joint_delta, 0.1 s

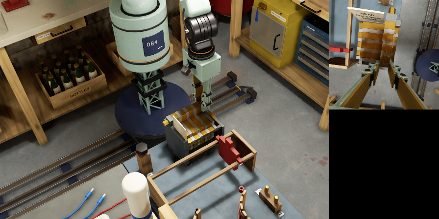R joints 10 36 110 0 33 80, 740 -124 173, 0 0 -100, -100 0 0, 29. Torso joints 153. Base. Camera 1597 -715 1227, -62 31 -72, 52 85 -8

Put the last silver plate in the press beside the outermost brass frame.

R502499503503493491515 B500500500
